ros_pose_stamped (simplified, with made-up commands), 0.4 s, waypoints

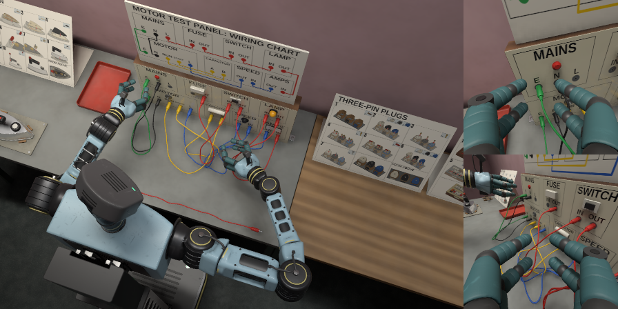R 449 -207 210, 55 78 -29, 82 -58 -1, 22, tips 19 -19 131, 19 19 131, -19 19 131, -19 -20 131. L 552 170 220, 95 -11 -29, -16 -97 -17, 36, tips 19 26 131, 19 -26 131, -19 -26 131, -19 27 131. Base. Camera -172 -384 1682, 38 10 -92, 32 -95 2
right_pose: {position: {x: 0.4487, y: -0.2072, z: 0.2098}, orientation: {x: -0.714, y: -0.368, z: -0.528, w: 0.277}}
right_gripper: {position: 0.0224}
right_thumb: {thumb_x: 0.0185, thumb_y: -0.0195, thumb_z: 0.1308}
right_index: {index_x: 0.0186, index_y: 0.0192, index_z: 0.1308}
right_middle: {middle_x: -0.0186, middle_y: 0.0191, middle_z: 0.1307}
right_ring: {ring_x: -0.0186, ring_y: -0.0196, ring_z: 0.1309}
left_pose: {position: {x: 0.5521, y: 0.1698, z: 0.2204}, orientation: {x: -0.796, y: 0.115, z: -0.594, w: 0.019}}
left_gripper: {position: 0.0363}
left_thumb: {thumb_x: 0.0186, thumb_y: 0.0265, thumb_z: 0.1313}
left_index: {index_x: 0.0186, index_y: -0.0260, index_z: 0.1310}
left_middle: {middle_x: -0.0186, middle_y: -0.0259, middle_z: 0.1308}
left_ring: {ring_x: -0.0186, ring_y: 0.0269, ring_z: 0.1311}
base: {forward: 0.0000, left: 0.0000, turn_left: 0.000}

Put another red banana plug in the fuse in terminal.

right_pose: {position: {x: 0.4492, y: -0.2064, z: 0.2097}, orientation: {x: -0.714, y: -0.368, z: -0.527, w: 0.276}}
right_thumb: {thumb_x: 0.0185, thumb_y: -0.0196, thumb_z: 0.1309}
right_index: {index_x: 0.0186, index_y: 0.0195, index_z: 0.1309}
right_middle: {middle_x: -0.0186, middle_y: 0.0198, middle_z: 0.1306}
right_ring: {ring_x: -0.0186, ring_y: -0.0200, ring_z: 0.1310}
left_pose: {position: {x: 0.5349, y: 0.1955, z: 0.2209}, orientation: {x: -0.756, y: 0.275, z: -0.571, w: -0.162}}
left_gripper: {position: 0.0266}
left_thumb: {thumb_x: 0.0186, thumb_y: 0.0205, thumb_z: 0.1313}
left_index: {index_x: 0.0186, index_y: -0.0211, index_z: 0.1310}
left_middle: {middle_x: -0.0186, middle_y: -0.0221, middle_z: 0.1308}
left_ring: {ring_x: -0.0186, ring_y: 0.0214, ring_z: 0.1312}
base: {forward: 0.0000, left: -0.0001, turn_left: 0.000}
